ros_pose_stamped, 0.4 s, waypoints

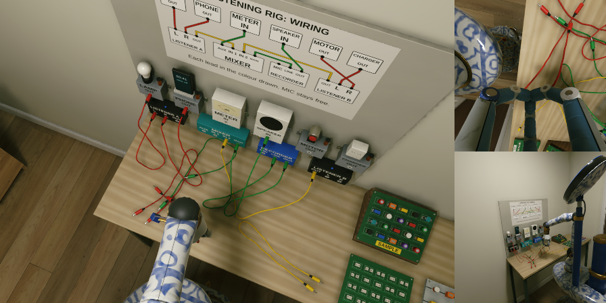R 345 61 190, 0 1 -100, 94 -33 0, 0, tips 0 -6 133, 6 4 133, -8 4 133. Base. Camera 199 -93 1282, 35 13 -93, 38 -92 1
pose: {position: {x: 0.3446, y: 0.0611, z: 0.1897}, orientation: {x: -0.817, y: -0.577, z: -0.003, w: 0.001}}
gripper: {position: 0.0000}
thumb: {thumb_x: 0.0000, thumb_y: -0.0065, thumb_z: 0.1328}
index: {index_x: 0.0062, index_y: 0.0036, index_z: 0.1326}
middle: {middle_x: -0.0076, middle_y: 0.0042, middle_z: 0.1327}
base: {forward: 0.0000, left: 0.0000, turn_left: 0.000}

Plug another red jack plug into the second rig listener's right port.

pose: {position: {x: 0.3489, y: -0.0887, z: 0.1571}, orientation: {x: -0.817, y: -0.577, z: -0.002, w: -0.005}}
gripper: {position: 0.0115}
thumb: {thumb_x: 0.0000, thumb_y: 0.0096, thumb_z: 0.1190}
index: {index_x: -0.0143, index_y: -0.0082, index_z: 0.1121}
middle: {middle_x: 0.0139, middle_y: -0.0077, middle_z: 0.1121}
base: {forward: 0.0002, left: 0.0000, turn_left: 0.000}
